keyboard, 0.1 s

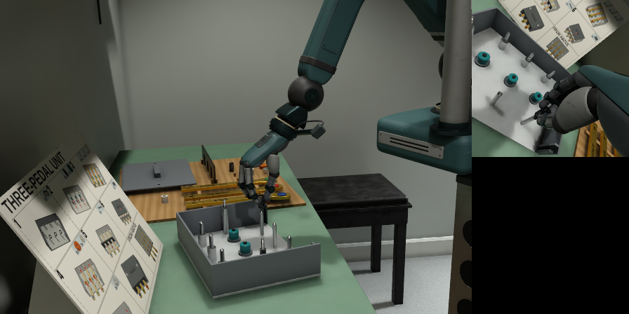R 38 383 1067, 2 100 1, -97 2 -25, 7, tips 15 36 125, 24 58 126, 7 57 125. Base. Camera 1261, -1 27 96, 100 4 0

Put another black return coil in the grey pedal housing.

> f10 x7
